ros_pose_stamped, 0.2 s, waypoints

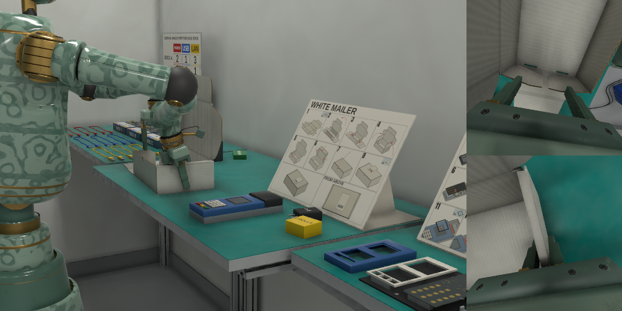R 460 -110 25, 26 -1 -97, -7 -100 -1, 17. L 483 162 92, 1 1 -100, -100 6 -1, 86. Base. Camera -181 -1698 450, 44 88 -20, 89 -45 0
right_pose: {position: {x: 0.4600, y: -0.1100, z: 0.0249}, orientation: {x: 0.991, y: -0.033, z: 0.129, w: 0.001}}
right_gripper: {position: 0.0171}
left_pose: {position: {x: 0.4825, y: 0.1621, z: 0.0919}, orientation: {x: -0.686, y: 0.728, z: 0.002, w: 0.006}}
left_gripper: {position: 0.0860}
base: {forward: 0.0000, left: 0.0000, turn_left: 0.000}

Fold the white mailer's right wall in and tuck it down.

right_pose: {position: {x: 0.4608, y: -0.1085, z: 0.0243}, orientation: {x: 0.991, y: -0.032, z: 0.130, w: 0.003}}
right_gripper: {position: 0.0000}
left_pose: {position: {x: 0.4813, y: 0.1625, z: 0.0823}, orientation: {x: -0.686, y: 0.727, z: 0.005, w: 0.004}}
left_gripper: {position: 0.0865}
base: {forward: 0.0000, left: 0.0002, turn_left: 0.000}
